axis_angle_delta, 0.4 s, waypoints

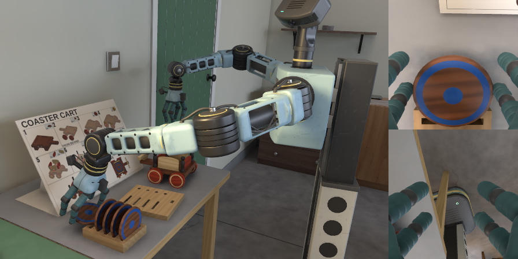R 561 -223 158, 1 -1 -100, -30 -95 0, 47, tips 19 -32 131, 19 32 131, -19 31 131, -19 -31 131. L 595 424 51, 36 -6 -93, -17 -98 0, 87, tips 19 51 131, 19 -51 131, -19 -52 131, -19 52 131. Base. Camera 91 1117 533, 26 -92 -28, -96 -28 5

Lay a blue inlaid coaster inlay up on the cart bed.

right position: 0.0 -0.1 -0.1; gripper: 4.7; index: 0.0 0.0 0.0; middle: 0.0 0.0 0.0; ring: 0.0 0.0 0.0
left position: 0.2 0.0 3.0; rotation: -0.25 -0.97 -0.06 1.8; gripper: 8.7; thumb: 0.0 0.0 0.0; index: 0.0 0.0 0.0; middle: 0.0 0.4 0.0; ring: 0.0 -0.4 0.1
base: 0.0 0.0 0.0
